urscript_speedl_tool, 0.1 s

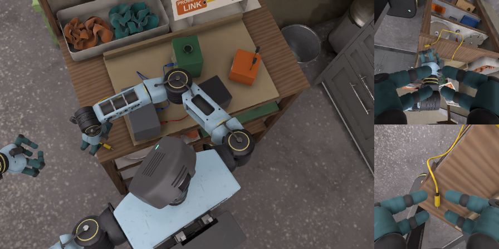R -234 1356 402, 0 100 0, 45 0 89, 23, tips 19 -20 110, 19 19 109, -19 20 109, -19 -20 109. L -383 1178 304, 49 77 42, -65 0 76, 12, tips 19 14 109, 19 -14 109, -19 -14 109, -19 14 109. Base. Camera 2285, 6 94 33, 100 -7 0

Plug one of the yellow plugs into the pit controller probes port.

speedl(in_tool([-0.028, 0.014, 0.126, 0.00, 0.00, 0.00]), a=5) # right
rq_move(202) # right
set_thumb([0.000, 0.000, 0.000]) # right
set_index([0.000, 0.000, 0.000]) # right
set_middle([0.000, 0.000, 0.000]) # right
set_ring([0.000, 0.000, 0.000]) # right
speedl(in_tool([0.000, 0.000, 0.000, 0.00, 0.00, 0.00]), a=5) # left
rq_move(227) # left
set_thumb([0.000, 0.000, 0.000]) # left
set_index([0.000, 0.000, 0.000]) # left
set_middle([0.000, 0.000, 0.000]) # left
set_ring([0.000, 0.000, 0.000]) # left
set_base([0.000, 0.000, 0.00])
